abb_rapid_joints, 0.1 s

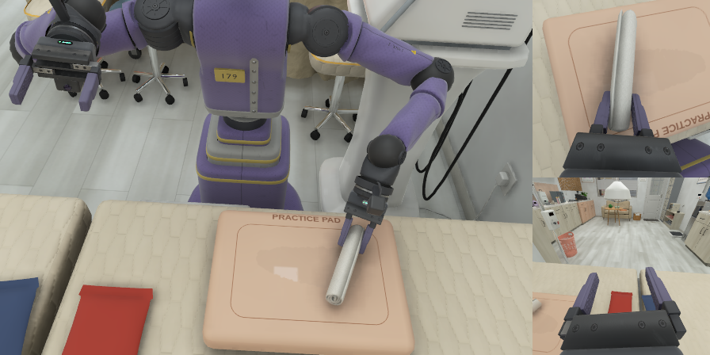R joints 75 71 -24 137 42 -69 -135, 442 -212 1002, 99 9 -7, 10 -98 14, 68. L joints 40 75 -40 119 -123 45 23, 433 230 688, 61 -25 -75, -37 -93 0, 28. Torso joints 135. Camera 839 58 1337, -65 1 -76, -4 100 4
T_ROB_R: MoveAbsJ [75.4,70.8,-24.4,136.9,42.3,-69.3,-135.0], vmax, fine, tool0;
T_ROB_R: g_MoveTo 68.0;
T_ROB_L: MoveAbsJ [40.2,75.2,-40.4,118.5,-123.0,45.1,22.7], vmax, fine, tool0;
T_ROB_L: g_MoveTo 27.6;
Set_torso [134.6];

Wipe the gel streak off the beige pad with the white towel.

T_ROB_R: MoveAbsJ [75.5,70.8,-24.4,136.9,42.4,-69.3,-135.0], vmax, fine, tool0;
T_ROB_L: MoveAbsJ [39.4,77.1,-40.4,116.8,-120.5,42.9,20.0], vmax, fine, tool0;
T_ROB_L: g_MoveTo 17.9;
